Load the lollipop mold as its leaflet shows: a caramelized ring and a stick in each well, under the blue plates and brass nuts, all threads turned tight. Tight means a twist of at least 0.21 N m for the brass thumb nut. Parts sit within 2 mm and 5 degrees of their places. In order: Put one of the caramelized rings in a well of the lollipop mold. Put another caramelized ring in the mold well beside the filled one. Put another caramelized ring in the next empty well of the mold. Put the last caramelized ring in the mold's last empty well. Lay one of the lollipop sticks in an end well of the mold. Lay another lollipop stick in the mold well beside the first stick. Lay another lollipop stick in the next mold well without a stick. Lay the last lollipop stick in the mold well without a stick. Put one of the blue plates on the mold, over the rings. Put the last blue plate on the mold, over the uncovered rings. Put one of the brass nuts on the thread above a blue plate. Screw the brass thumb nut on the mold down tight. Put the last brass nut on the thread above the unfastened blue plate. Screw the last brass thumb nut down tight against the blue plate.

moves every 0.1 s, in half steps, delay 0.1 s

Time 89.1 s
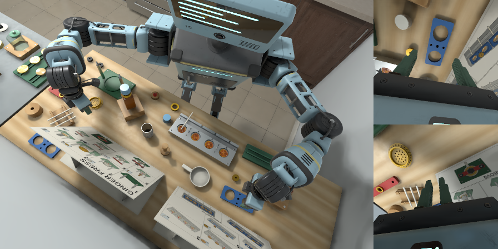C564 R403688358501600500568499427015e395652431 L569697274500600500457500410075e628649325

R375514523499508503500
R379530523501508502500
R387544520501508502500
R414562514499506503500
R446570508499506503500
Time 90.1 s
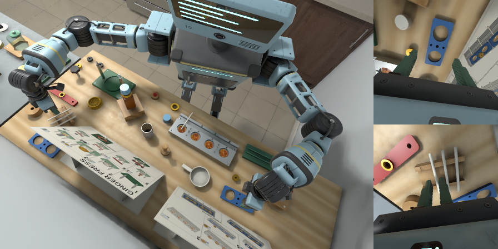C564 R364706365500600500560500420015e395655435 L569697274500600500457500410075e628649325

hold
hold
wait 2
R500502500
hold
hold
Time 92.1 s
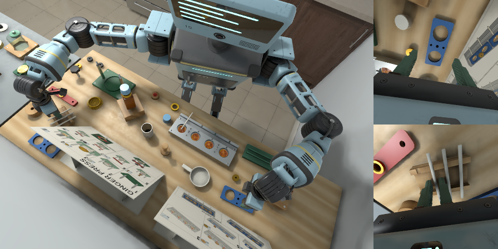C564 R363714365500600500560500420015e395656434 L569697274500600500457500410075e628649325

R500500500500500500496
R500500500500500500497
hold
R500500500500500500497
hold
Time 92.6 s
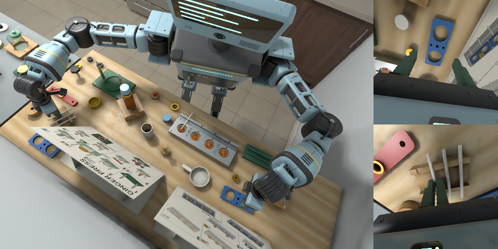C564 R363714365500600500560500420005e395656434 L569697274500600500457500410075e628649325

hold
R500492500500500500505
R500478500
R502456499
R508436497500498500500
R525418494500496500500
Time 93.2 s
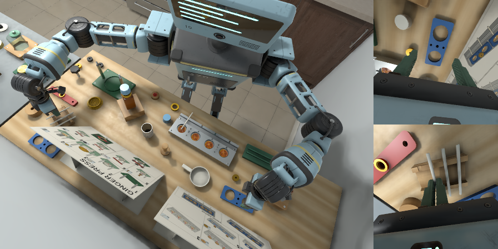C564 R363709365500600500560500420005e395655434 L569697274500600500457500410075e628649325

R546408487500494500500
R571414481500494500500
R594430476500494500500
R609450473502492499500
R618468472502492499500
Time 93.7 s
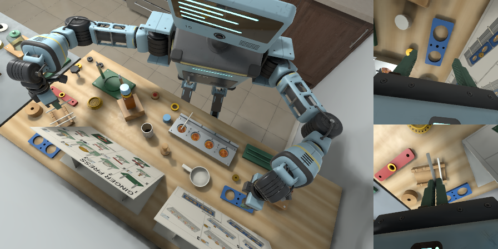C564 R378688361499600499564500423005e395653433 L569697274500600500457500410075e628649325

R621484470501494497500
R623494469501494497500
R624500471501492497500e502486458 Le502500499
R625502470499492498500
R624500471499494498500
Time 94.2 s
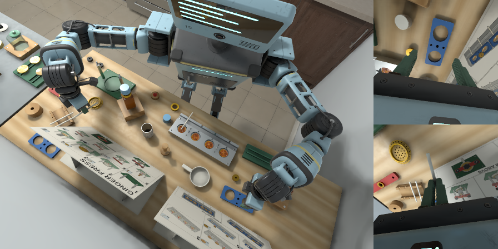C564 R410683354499600500569501428005e395651425 L569697274500600500457500410075e628649325

R624502475501494497500
R625502477501492497500
R626502481500492500500
R626500488500494500500e524480418
R626500493501494497500e532476416
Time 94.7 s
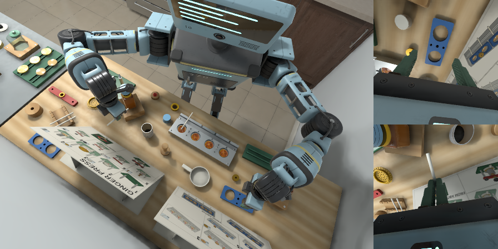C564 R443683347499600500574501432005e398648406 L569697274500600500457500410075e628649325

R625500498501492497500e538478414
R625502503499492498500e545480412
R625500506500494500500e555480408
R626500507500494500500e568474406
R624502508502492499500
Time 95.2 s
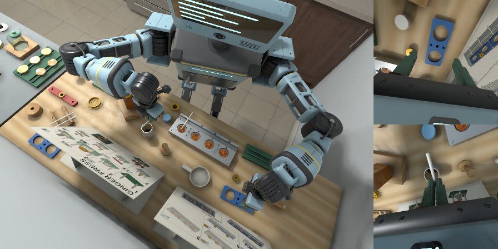C564 R476683347499600500578500437005e410641382 L569697274500600500457500410075e628648325

R623504507501492497500
R623512507499494498500
R621522508499494498500e600490426
R617536508500494500500e601494435
R609552506500492500500
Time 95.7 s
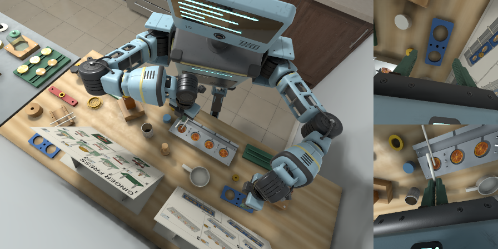C564 R509686349499600500582501442005e434637359 L569697274500600500457500410075e628649325

R586566504499492498500
R554576503499494498500
R526568500499496498500
R510552501
R503530501
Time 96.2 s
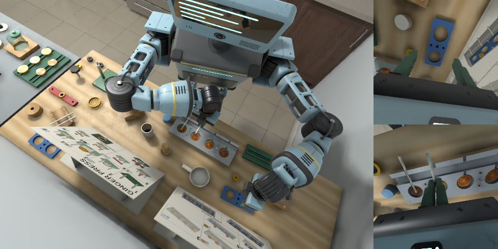C564 R529702351499600500585501447005e453644349 L569697274500600500457500410075e628648325

R500512500
hold
R497500499
hold
R498506501
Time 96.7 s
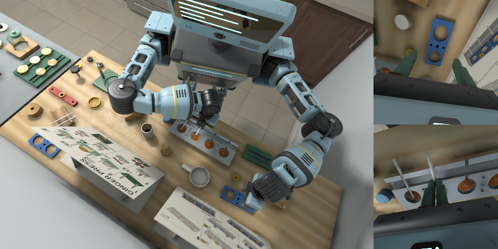C564 R529706351500600500585500447005e453647348 L569697274500600500457500410075e628648325

R499516503
R499526503
R499530503
R499528503
R501520502
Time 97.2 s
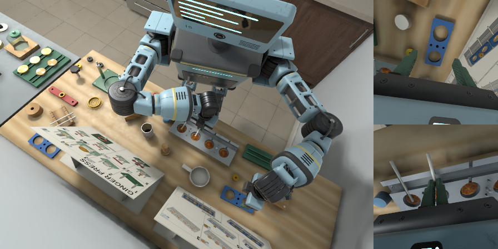C564 R529711351500600500585500447005e453650348 L569697274500600500457500410075e628648325

R500512500500498500500
hold
hold
hold
R500500500500500500510
hold
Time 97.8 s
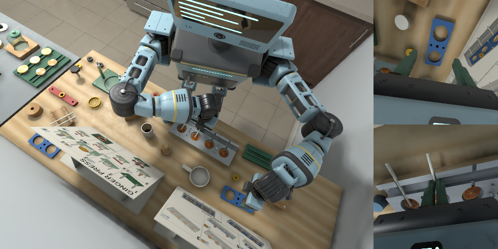C564 R529714351500600500585500448005e453651348 L569697274500600500457500410075e628648325

hold
hold
R500492500
R500480500
R494458499500502500500e493470504
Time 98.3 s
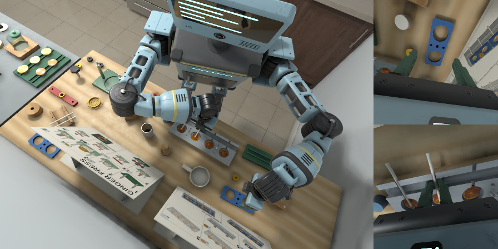C564 R529713351500600500585500448015e453651348 L569697274500600500457500410075e628648325

R488436500500504500500e487456509
R468422502500506500500
R437420502500506500500
R408430504500506500500
R390448506502508499500
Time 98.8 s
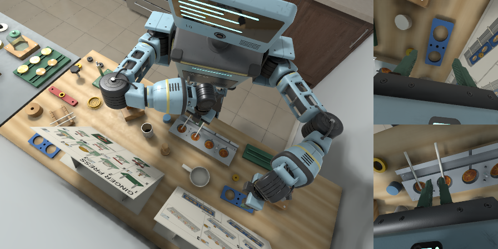C564 R522697352500600500583500445015e445641352 L570697274500600500457500410075e628648325

R381466507502508499500e390494577
R378480507501508502500e394498587
R377488508501508502500
R376494506501506502500
R374498507500506500500
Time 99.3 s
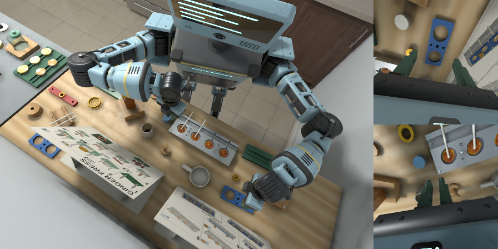C564 R491688353501600500579500439015e417640373 L569697274500600500457500410075e628648325

R374500507500508500500
R374500507501508502500e443520615
R376500506499508503500e457514611
R376500506499508503500
R374502507501508502500
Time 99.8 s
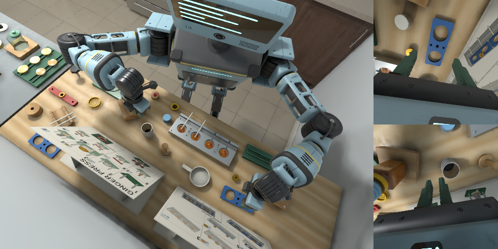C564 R457688355501600500575499434015e399647403 L569697274500600500457500410075e628649325

R373502505500508500500
R375500504500506500500
R376500506499506503500
R374500507499508503500
R374500507501508502500
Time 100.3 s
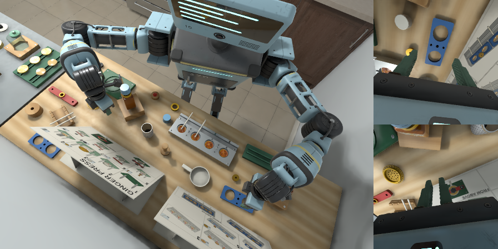C564 R424688357501600500570499429015e395652426 L569697274500600500457500410075e628648325

R373500505501508502500
R375504504499508503500
R376510506499508503500
R377520505499508503500
R383536503501506502500
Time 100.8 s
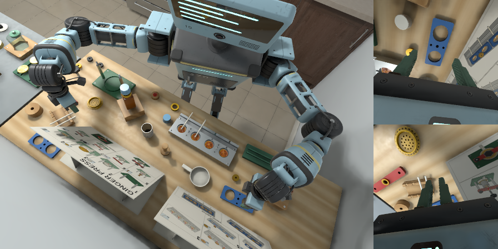C564 R390689359500600500565500424015e395653433 L569697274500600500457500410075e628648325

R404552502501506502500
R435566502499506503500
R464566499
R486552497498502501500
R498530497
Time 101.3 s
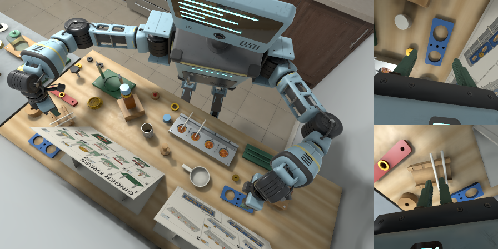C564 R368702361500600501561500421015e395655431 L569697274500600500457500410075e628648325

R501512497
hold
hold
R499510498
R498520497
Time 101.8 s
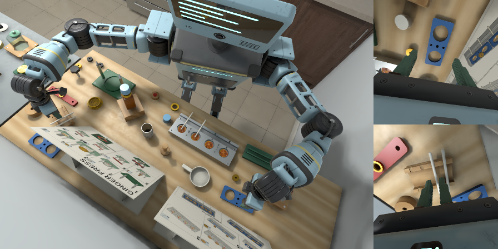C564 R368706360500600500560500420015e395655431 L569697274500600500457500410075e628648325

R498528497
R498530497500502500500
R499526498
R500518500
R500508500
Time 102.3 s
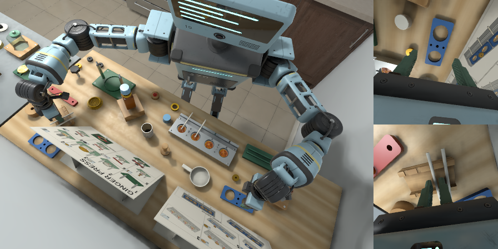C564 R367713359500600500560500420015e395656430 L569697274500600500457500410075e628648325

hold
hold
hold
R500500500500500500496
hold
R500500500500500500497
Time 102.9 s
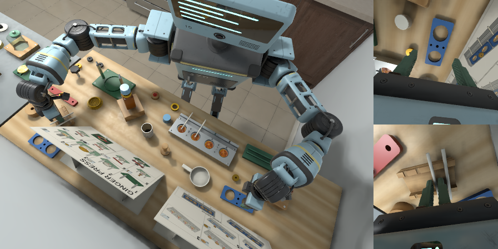C564 R367714360500600500560500420011e395656431 L569697274500600500457500410075e628648325

hold
R500500500500500500497
hold
R500498500
R500484500500500500505
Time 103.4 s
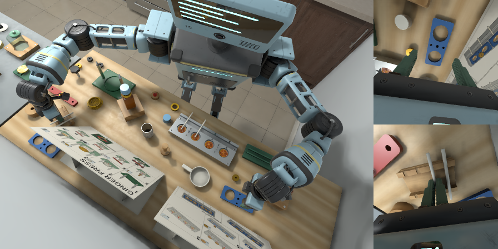C564 R367714360500600500560500420005e395656431 L569697274500600500457500410075e628648325

R502466499
R509442499500498500500
R519424497501496502500
R546412494500494500500
R576412489502492499500
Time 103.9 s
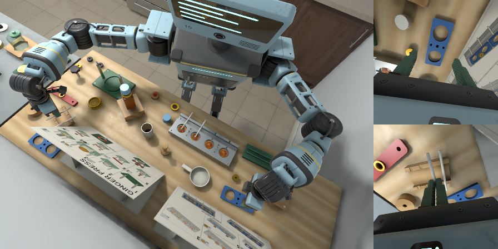C564 R370700359499600500561500421005e395655431 L569697274500600500457500410075e628648325

R601428487502494499500
R616446488502494499500
R625464487499492498500
R629476486499492498500
R631486485501494497500
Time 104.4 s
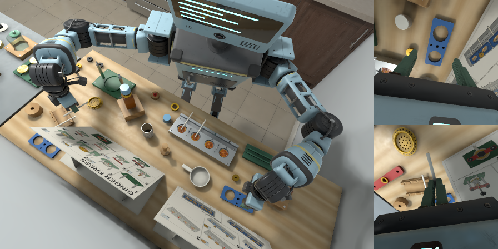C564 R399684356499600500566501425005e395653429 L569697274500600500457500410075e628648325

R631492485501494497500e501490457 Le499500498
R632500487501492497500e503488448
R633500486501492497500e506490435
R633502486501494497500e511492421
R633502486501494497500e518490410
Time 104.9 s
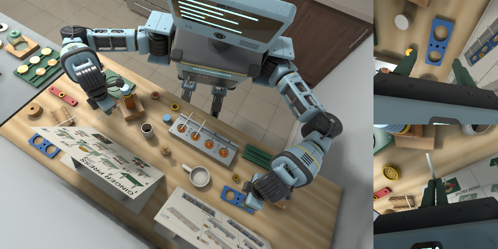C564 R433683353499600500571501430005e396651417 L569697274500600500457500410075e628649325

R633502486502492499500e525488401
R632502487502492499500e535486395
R631500485499494498500e545484393
R632502487499494498500e556486391
R630502488501492497500e569482392
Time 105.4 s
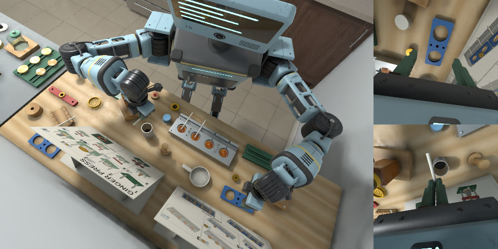C564 R468683349499600500575501434005e404648391 L569697274500600500457500410075e628649325

R629502486502492499500
R629500486500494500500
R629502486499494498500
R629502486499494498500e605484419
R627506487499492498500e611484429
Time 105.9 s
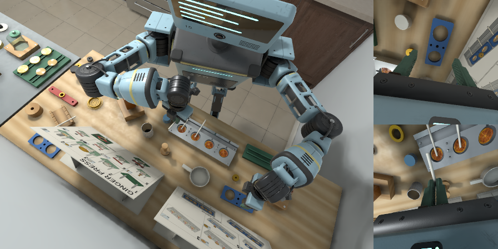C564 R503683346499600501579501439005e427644363 L569697274500600500457500410075e628648325

R627514487499492498500e615492438
R625524487500492500500e617504449
R620542487499494498500e612514459
R607560489499494498500
R577574491499494498500
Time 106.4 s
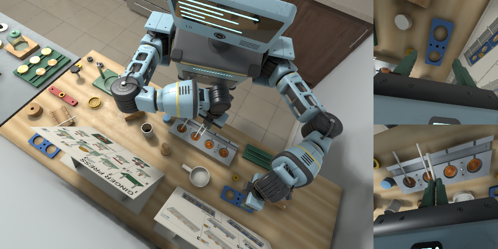C564 R536690343499600501583501444005e458643348 L569697274500600500457500410075e628648325

R546578494499494498500
R519564497499496498500
R506544498
R499522498
hold
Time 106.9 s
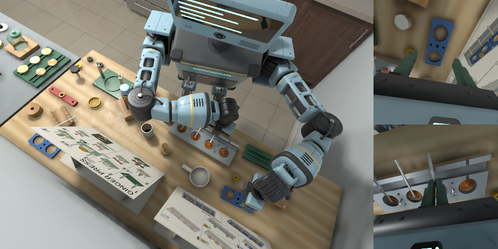C564 R545706342500600500585500447005e469652345 L569697274500600500457500410075e628648325

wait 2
R500500500
R500502500
R500512500500498500500
R498522501
R498528501
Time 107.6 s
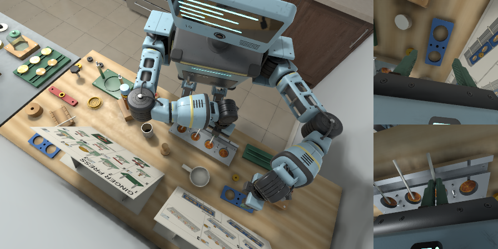C564 R545708342500600500585500448005e469653345 L569697274500600500457500410075e628648325

R498528501
R500524500
R500516500
R500508500
hold
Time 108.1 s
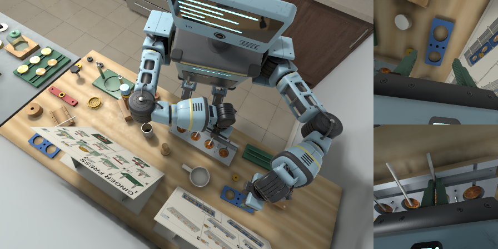C564 R545714342500600500585500448005e469656345 L569697274500600500457500410075e628648325

hold
R500502500500500500510
hold
hold
hold
R500492500
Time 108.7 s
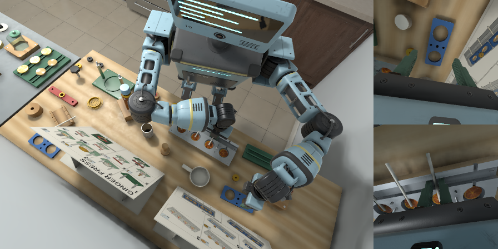C564 R545714342500600500585500448015e469657345 L569697274500600500457500410075e628648325

R500478500
R496456500500502500500
R489436502
R469424508500504500500
R440420514500506500500
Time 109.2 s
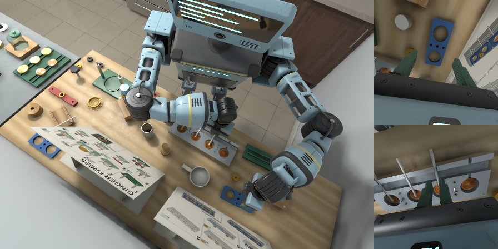C564 R543703342500600500585500447015e468652345 L569697274500600500457500410075e628648325

R410428519500508500500
R394446523501508502500e400470533
R384466527501506502500e390482544
R380480527503506501500e382492557
R378488528502508499500e382502568
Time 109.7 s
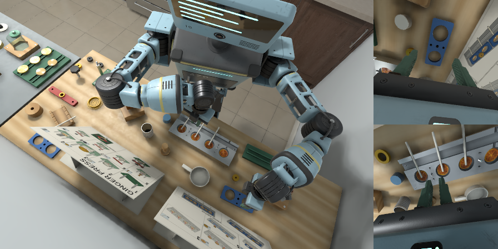C564 R517689348500600499581500442015e445644352 L569697274500600500457500410075e628648325

R377496527500508500500
R377498527501506502500
R377500527501506502500
R377500527501508502500
R376502525503508501500
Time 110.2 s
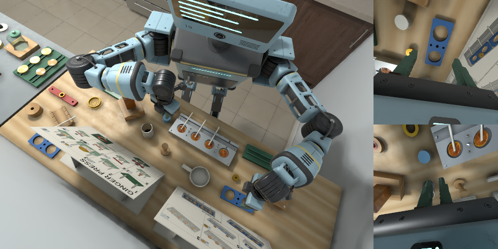C564 R485687355500600499577499436015e415646374 L569697274500600500457500410075e628648325

R375500520500506500500e433514626
R374500514500506500500e448512626
R375500509501506502500e461510617
R375500504501508502500
R374502500501508502500
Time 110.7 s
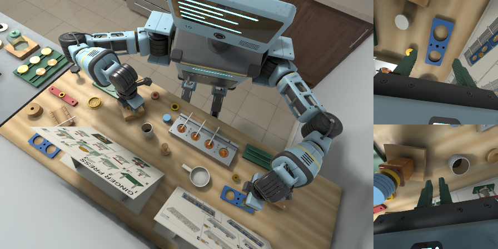C564 R451687359500600500573500432015e398651407 L569697274500600500457500410075e628649325

R374500495498508501500
R374500493498506501500
R373500491499506503500
R375500490501506502500
R375500490501508502500
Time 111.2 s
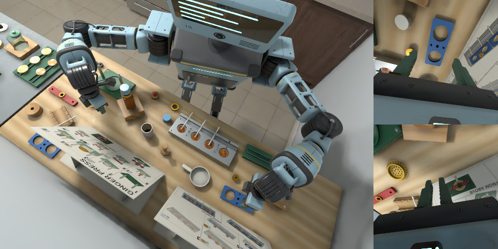C564 R418687358500600500568500427015e395653427 L569697274500600500457500410075e628649325

R375504490499508503500
R375508490499506503500
R378520488498506501500
R384536489498508501500
R404554490499506503500
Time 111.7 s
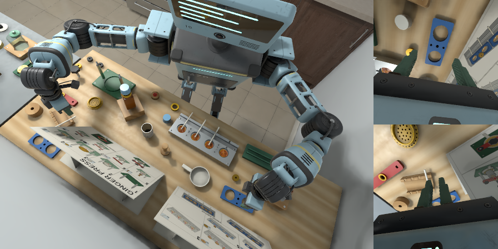C564 R385690356501600500563499423015e395654429 L569697274500600500457500410075e628648325

R434566493499506503500
R462564493
R487550494
R498532497
R502514499
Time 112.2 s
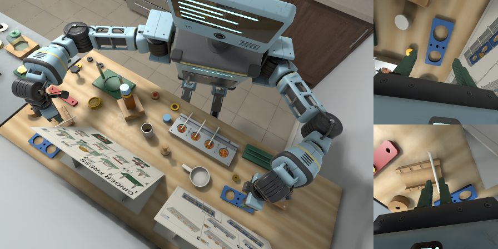C564 R372705355500600500561500420015e395656427 L569697274500600500457500410075e628649325

hold
hold
hold
R499510498502502499500
R497522499
R497532499
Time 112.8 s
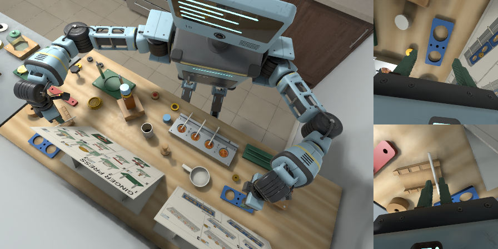C564 R372707355500600500560500420015e395656427 L569697274500600500457500410075e628648325

R496532500
R497526499
R499518498
R500510500
hold
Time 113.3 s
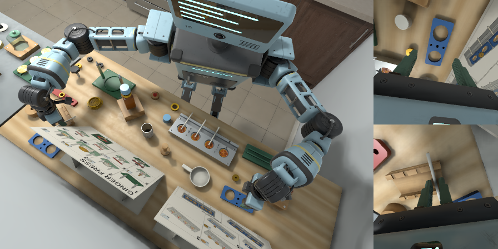C564 R371714354500600500560500420015e395658427 L569697274500600500457500410075e628648325

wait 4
R500498500
hold
hold
hold
R498500501500500500496
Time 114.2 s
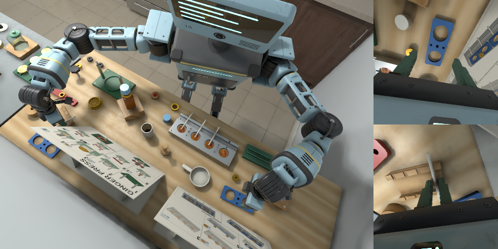C564 R371714354500600500560500420015e395658427 L569697274500600500457500410075e628648325

hold
R500500500500500500497
hold
R500500500500500500497
hold
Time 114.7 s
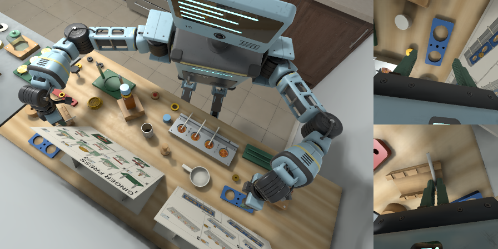C564 R371714355500600500560500420005e395658427 L569697274500600500457500410075e628648325

hold
hold
R500492500
R499478498500500500505
R502456499
R506434498500498500500
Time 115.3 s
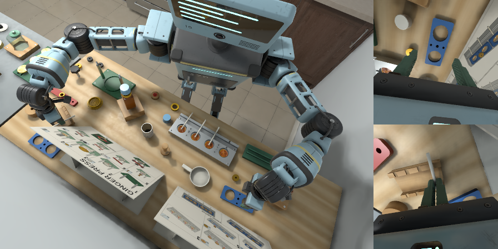C564 R371710355500600500560500420005e395657427 L569697274500600500457500410075e628649325

R522414498500496500500
R544402498502494499500
R568404499502494499500
R590418499500494500500
R607438500500494500500
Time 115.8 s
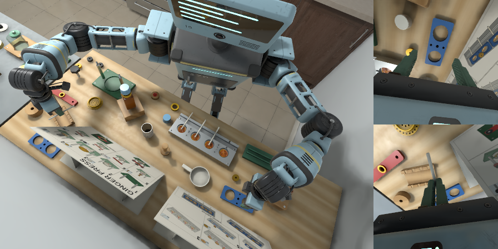C564 R382687354500600500563500423005e395654426 L569697274500600500457500410075e628648325

R616456499502494499500
R623470500501494497500
R628482499501494497500e500492478
R629492501501494497500e499492469
R629498498501494497500e502494458
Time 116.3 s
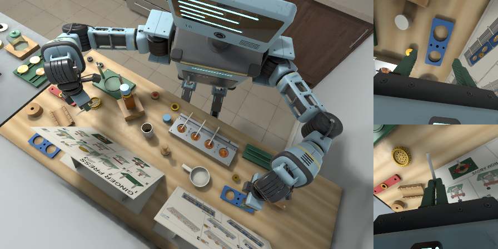C564 R413677355499600500567501426005e395653423 L569697274500600500457500410075e628648325

R630502500501494497500
R630500500501494497500
R630502500502494499500
R631502497502494499500
R631502492501494497500e531474407
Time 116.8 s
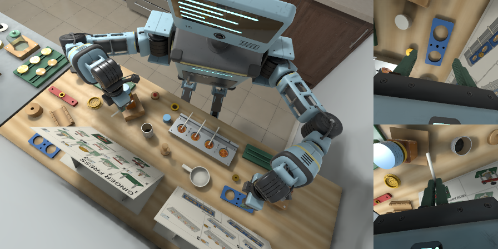C564 R447677355499600500572501430005e398652407 L569697274500600500457500410075e628649325

R628502489501494497500e542464402
R626502486501494497500e554468394
R628504482501494497500e567462398
R627500476499494498500e575456402
R625500472500494500500e588464403
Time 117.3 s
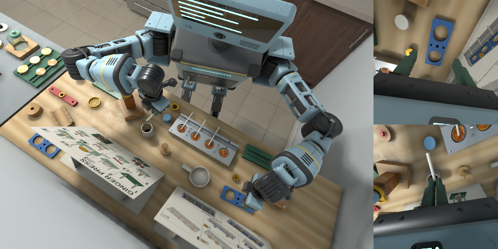C564 R481678351500600501575501434005e411643381 L569697274500600500457500410075e628648325

R623502469500494500500e597480407
R623502466499494498500e604484417
R623502466499494498500e608484428
R623504469499494498500e612490438
R623508469499494498500e616494447
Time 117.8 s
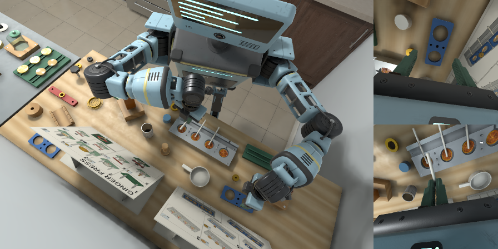C564 R514678343499600501579501439005e437637357 L569697274500600500457500410075e628649325

R622514467499494498500e615498457
R619522467497494499500e616504466
R617534468497494499500e614512474
R611550469499494498500e607522481
R599566472499494498500
